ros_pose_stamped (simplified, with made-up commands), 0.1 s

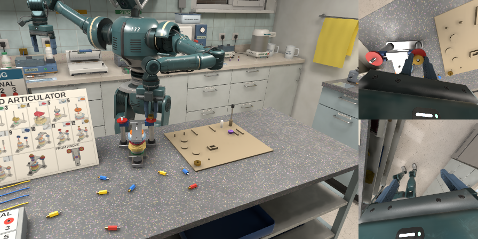R 375 -301 341, 0 0 -100, 0 -100 0, 110. L 432 320 150, 0 -1 -100, -26 97 -1, 25. Base. Camera 1299 813 600, -83 -35 -43, -40 92 3
right_pose: {position: {x: 0.3748, y: -0.3007, z: 0.3412}, orientation: {x: -1.000, y: 0.000, z: 0.000, w: 0.001}}
right_gripper: {position: 0.1100}
left_pose: {position: {x: 0.4323, y: 0.3203, z: 0.1498}, orientation: {x: -0.131, y: 0.991, z: -0.003, w: 0.001}}
left_gripper: {position: 0.0254}
base: {forward: 0.0000, left: 0.0000, turn_left: 0.000}

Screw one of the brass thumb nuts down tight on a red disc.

right_pose: {position: {x: 0.3751, y: -0.3004, z: 0.3414}, orientation: {x: -1.000, y: 0.000, z: 0.000, w: 0.001}}
left_pose: {position: {x: 0.4324, y: 0.3203, z: 0.1478}, orientation: {x: 0.112, y: 0.994, z: -0.003, w: 0.000}}
left_gripper: {position: 0.0214}
